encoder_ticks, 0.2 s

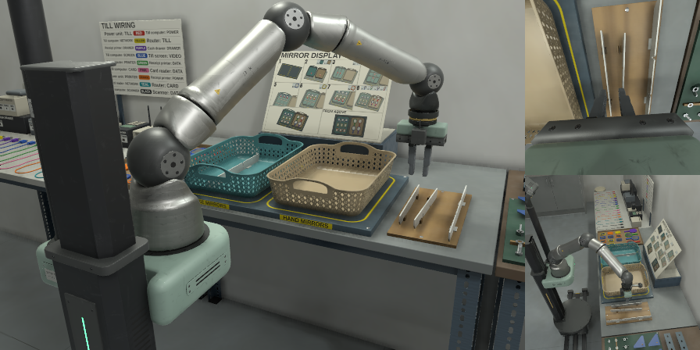R joints 22 50 -27 72 23 63 -51, 548 -380 95, 0 0 -100, 0 -100 0, 22. Torso joints 517. Base. Camera -583 -575 479, 82 47 -33, 48 -88 -4
2294,2613,1743,2871,2305,2769,1472,22,517,0,0,2048

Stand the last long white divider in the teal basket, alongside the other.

2362,2677,1755,2764,2308,2803,1448,22,517,0,0,2048
